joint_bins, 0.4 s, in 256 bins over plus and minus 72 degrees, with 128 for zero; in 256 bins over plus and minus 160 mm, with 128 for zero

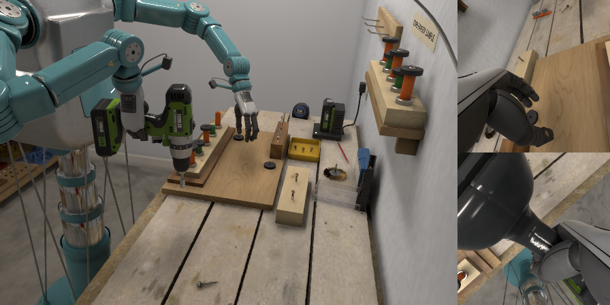R joints 55 57 -50 129 84 -99 148, 346 -182 256, -8 73 -68, 7 -67 -74, 0, tips 14 58 109, 21 44 88, 5 37 78. L joints 84 41 -109 84 92 -28 -10, 527 165 122, 0 0 -100, -63 77 0, 50, tips 15 -14 125, 22 -79 126, 4 -79 125. Torso joints 445. Base. Camera 748 -1034 648, -20 88 -44, 97 24 3

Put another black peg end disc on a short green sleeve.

128 128 128 128 128 128 128 0 128 128 128 128 128 128 128 128 128 122 104 129 90 121 128 155 133 128 128 128 128 128 128 128 128 128 129 128 128 128
